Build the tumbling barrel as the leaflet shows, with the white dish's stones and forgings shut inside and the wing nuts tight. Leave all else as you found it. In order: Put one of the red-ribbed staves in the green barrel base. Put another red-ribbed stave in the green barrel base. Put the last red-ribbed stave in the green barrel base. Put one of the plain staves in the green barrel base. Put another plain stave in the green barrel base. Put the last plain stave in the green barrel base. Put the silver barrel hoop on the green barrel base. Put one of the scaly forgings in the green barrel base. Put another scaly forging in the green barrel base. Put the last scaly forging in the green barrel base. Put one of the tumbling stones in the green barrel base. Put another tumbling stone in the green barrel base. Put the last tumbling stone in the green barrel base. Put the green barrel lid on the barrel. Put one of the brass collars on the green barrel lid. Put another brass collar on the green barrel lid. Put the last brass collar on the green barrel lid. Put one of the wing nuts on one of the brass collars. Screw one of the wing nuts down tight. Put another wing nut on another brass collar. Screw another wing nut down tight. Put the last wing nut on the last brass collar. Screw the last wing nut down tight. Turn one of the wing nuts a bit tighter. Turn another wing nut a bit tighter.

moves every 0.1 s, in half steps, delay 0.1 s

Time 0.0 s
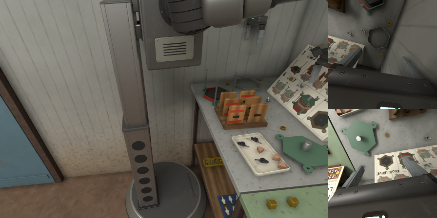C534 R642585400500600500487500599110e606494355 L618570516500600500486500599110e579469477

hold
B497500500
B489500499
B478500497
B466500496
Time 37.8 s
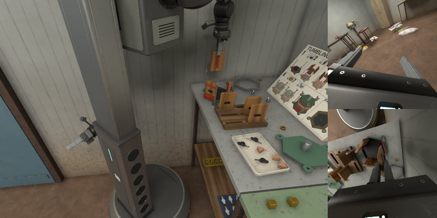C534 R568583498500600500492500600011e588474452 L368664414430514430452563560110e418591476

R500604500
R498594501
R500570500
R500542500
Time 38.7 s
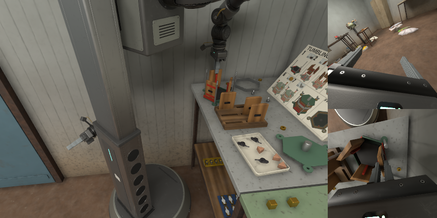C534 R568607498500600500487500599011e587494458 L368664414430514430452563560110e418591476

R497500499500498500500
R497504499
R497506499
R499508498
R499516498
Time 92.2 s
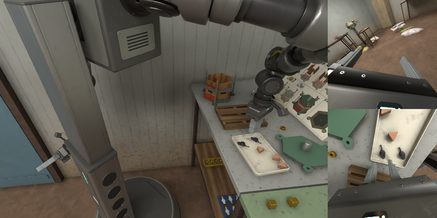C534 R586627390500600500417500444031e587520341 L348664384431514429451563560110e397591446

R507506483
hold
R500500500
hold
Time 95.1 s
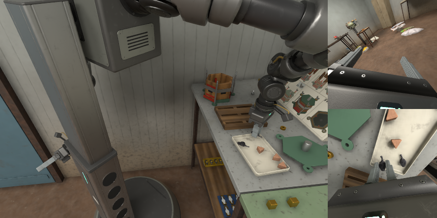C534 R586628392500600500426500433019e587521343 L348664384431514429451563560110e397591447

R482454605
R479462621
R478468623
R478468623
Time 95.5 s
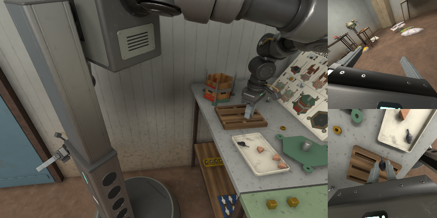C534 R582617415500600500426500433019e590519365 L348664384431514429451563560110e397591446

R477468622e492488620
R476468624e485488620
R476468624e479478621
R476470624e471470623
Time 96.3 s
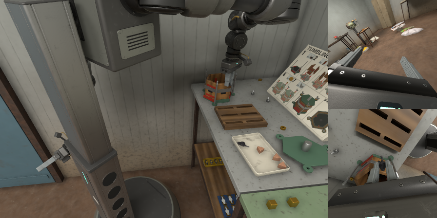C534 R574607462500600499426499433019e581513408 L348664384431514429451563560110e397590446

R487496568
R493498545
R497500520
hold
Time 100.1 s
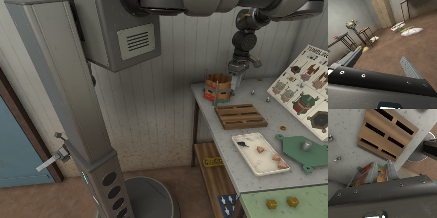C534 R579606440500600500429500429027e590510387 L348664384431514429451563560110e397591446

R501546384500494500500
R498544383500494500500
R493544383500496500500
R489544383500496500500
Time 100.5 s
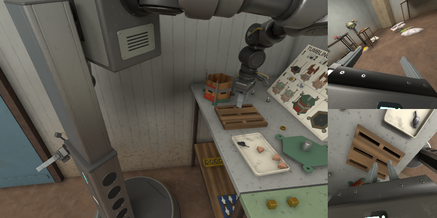C534 R578616416500600500432500427027e591515365 L348664384431514429451563560110e397591446

R485544385498494501500
R482542387
R479540398500496500500
R479534411
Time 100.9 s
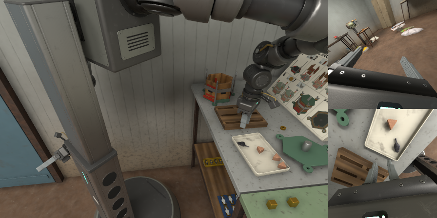C534 R575623396500600499434500425027e590517351 L348664384431514429451563560110e397591446

R484524436500496500500
R490514460
R496506484
R497502495
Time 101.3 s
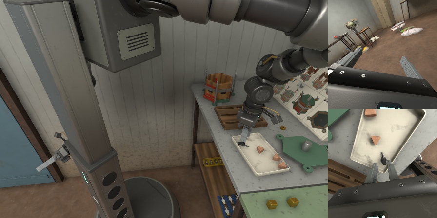C534 R572628383500600500436500423027e587519338 L348664384431514429451563560110e397591446

R500500500
hold
hold
R498506501501486502500
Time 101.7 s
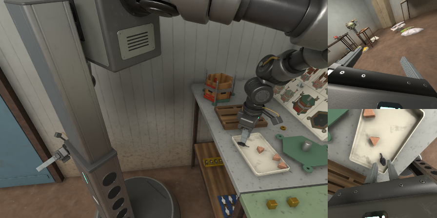C534 R572628383500600500436500423027e586519338 L348664384431514429451563560110e397591446

R499510503501474502500
R497516504500474500500
R499520503500482500500
R500524500500490500500
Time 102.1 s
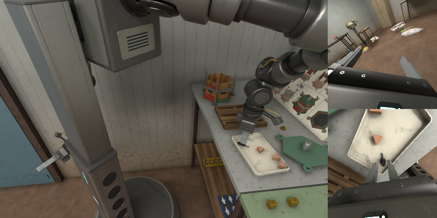C534 R572631384500600500449500414027e586521339 L348664384431514429451563560110e397591446

R500524500
R499522498
R500520500500500500473e500506509
R500512500
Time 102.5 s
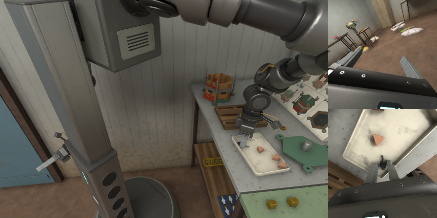C534 R572636384499600500450499413027e586523341 L348664384431514429451563560110e397591446

hold
hold
hold
hold
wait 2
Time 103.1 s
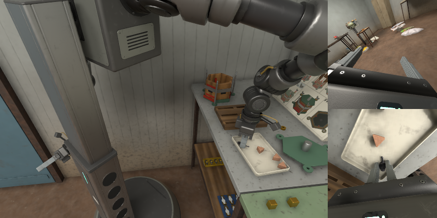C534 R572636384499600500450500413019e586523342 L348664384431514429451563560110e397590447

R498486501
R499472503
R504456516
R507446535
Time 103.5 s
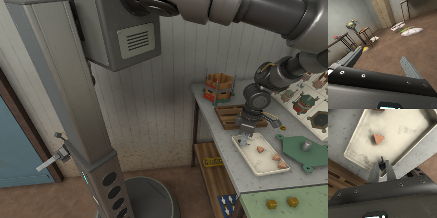C534 R572633384499600500450500413019e586522341 L348664384431514429451563560110e397590447

R511444562
R513448586
R514456606e518488592
R514464618e516486605
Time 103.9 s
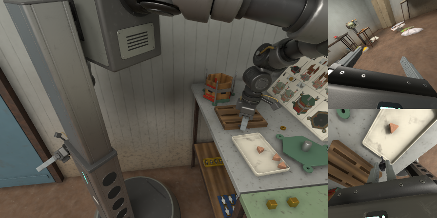C534 R575621401499600500450500413019e590517352 L348664384431514429451563560110e397590447

R510468620e510486611
R505468622
R500468621
R497468620
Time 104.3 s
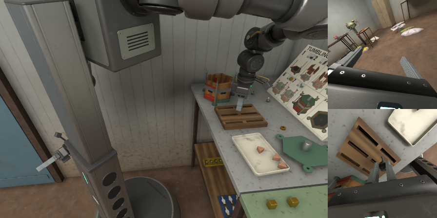C534 R576615422499600500450499413019e591515370 L348664384431514429451563560110e397591447

R492468620
R488468620501500497500
R482472621
R478476619
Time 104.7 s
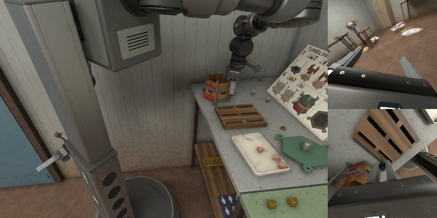C534 R574608450500600500450500413019e586513397 L348664384431514429451563560110e397591446

R474480619
R471486618e442490611
R470494608
R473496592
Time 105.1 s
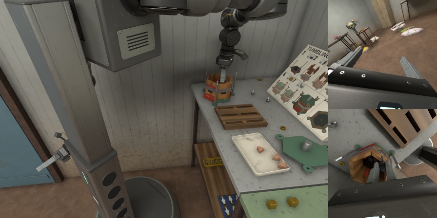C534 R568605474500600500450500413019e575511419 L348664384431514429451563560110e397591446

R478498564
R487500539
R495500516
hold
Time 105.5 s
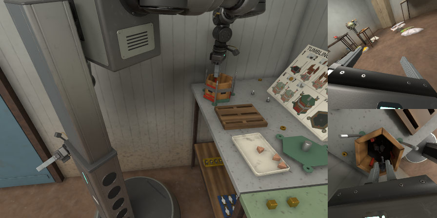C534 R565605483500600500450500413019e568512427 L348664384431514429451563560110e397591446

hold
hold
R499502503
R498510505
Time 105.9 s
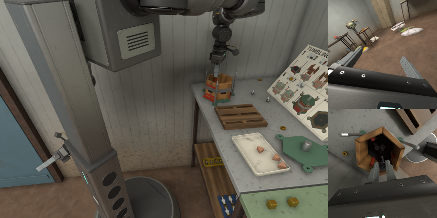C534 R565605484500600500450500413019e567512428 L348664384431514429451563560110e397591446

R498528505
R498548505
R498570505
R499582503
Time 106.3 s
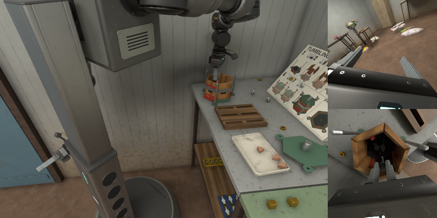C534 R565614485500600500450500413019e563518431 L348664384431514429451563560110e397591446

R498578501
R500566500
R500542500
R499522498500500500510
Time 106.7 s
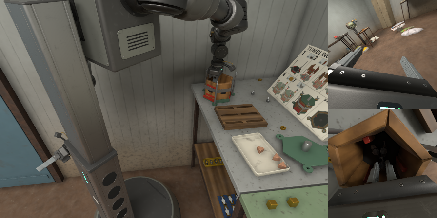C534 R565628485500600500450500413019e557527433 L348664384431514429451563560110e397591446

R502506499500500500508
hold
hold
R500500500
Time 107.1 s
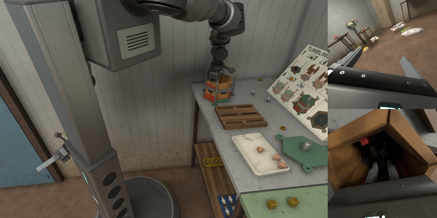C534 R565629485500600500450500413027e556528433 L348664384431514429451563560110e397591446

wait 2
R500486500
R500468500
R500440500
R503418496
R511406487e549432473
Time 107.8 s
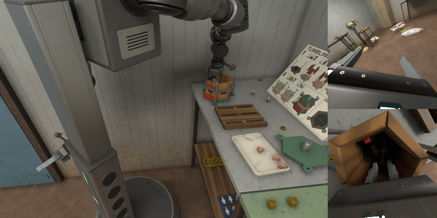C534 R565623485500600500450500413027e560524432 L348664384431514429451563560110e397591446

R521408472500500500506
R539430449
R556456427
R568484406499500503500
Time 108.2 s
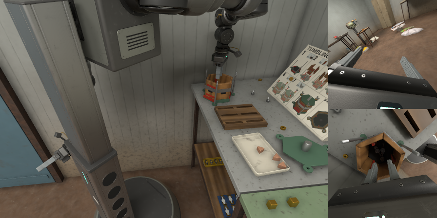C534 R570604478501600500450501413033e574510420 L348664384431514429451563560110e397590447

R570500394
R564514388
R558520384500498500500e548498395
R548526383
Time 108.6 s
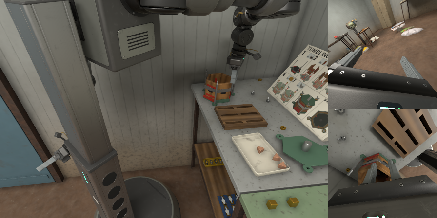C534 R583604459500600500450500413033e584510404 L348664384431514429451563560110e397590447

R541530378
R530534375
R524534376
R515536373498498501500
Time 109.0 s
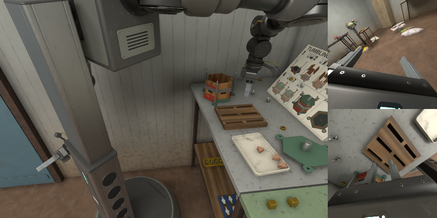C534 R592611431500600500451500413033e591512376 L348664384431514429451563560110e397590447

R507536374
R497536372e498504392
R489534371
R481534374
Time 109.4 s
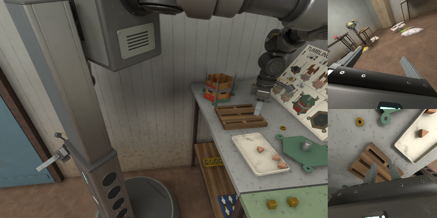C534 R592618406500600500452500412033e591513353 L348664384431514429451563560110e397591446

R474534377
R471532388
R473526408
R477518433500498500500
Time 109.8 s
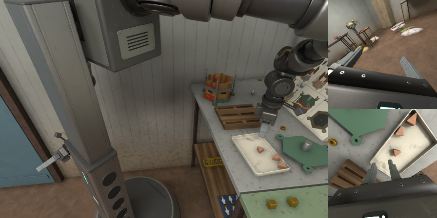C534 R587625382500600500452500413033e586514334 L348664383431514429451563560110e397591446

R484512458
R494506481
hold
hold
